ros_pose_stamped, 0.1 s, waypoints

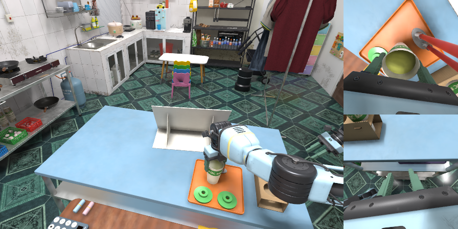R 413 -37 915, 31 59 -75, 89 -46 0, 40. L 541 489 948, 1 -1 -100, -10 -100 1, 77. Base. Camera 76 941 1627, 75 -37 -54, -44 -90 0
right_pose: {position: {x: 0.4127, y: -0.0370, z: 0.9151}, orientation: {x: -0.798, y: -0.487, z: -0.303, w: 0.183}}
right_gripper: {position: 0.0400}
left_pose: {position: {x: 0.5414, y: 0.4887, z: 0.9482}, orientation: {x: 0.999, y: -0.048, z: 0.004, w: 0.003}}
left_gripper: {position: 0.0768}
base: {forward: 0.0000, left: 0.0000, turn_left: 0.000}

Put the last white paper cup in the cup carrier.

right_pose: {position: {x: 0.4126, y: -0.0368, z: 0.9158}, orientation: {x: -0.798, y: -0.487, z: -0.304, w: 0.183}}
left_pose: {position: {x: 0.4956, y: 0.4469, z: 0.9933}, orientation: {x: 0.999, y: -0.048, z: 0.005, w: 0.004}}
left_gripper: {position: 0.0730}
base: {forward: -0.0002, left: 0.0002, turn_left: 0.000}
